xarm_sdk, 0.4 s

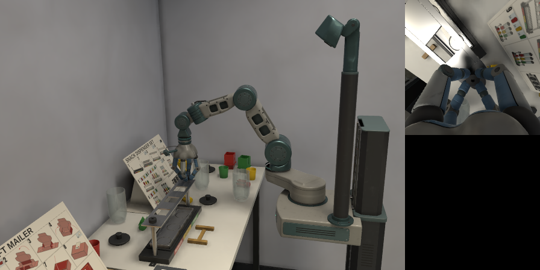R 596 -61 177, 0 0 -100, 8 -100 0, 22, tips 0 -20 157, 21 0 157, 0 21 156, -19 0 157. Base. Camera 28 1516 851, 28 -92 -28, -96 -28 -4
arm.set_servo_cartesian([595.6, -61.0, 176.8, 179.9, 0.0, 4.4])
arm.set_gripper_position(114)
arm.move_thumb(0.0, -19.9, 156.9)
arm.move_index(20.9, 0.0, 157.1)
arm.move_middle(0.0, 20.7, 156.5)
arm.move_ring(-19.4, 0.0, 157.1)
base.move(0.0, 0.0, 0.0)

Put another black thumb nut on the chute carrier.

arm.set_servo_cartesian([595.9, -60.9, 175.6, 180.0, -0.2, -49.9])
arm.set_gripper_position(36)
arm.move_thumb(0.0, -2.7, 148.6)
arm.move_index(-8.1, 1.0, 139.0)
arm.move_middle(-1.0, -7.3, 139.5)
arm.move_ring(10.5, 1.0, 139.1)
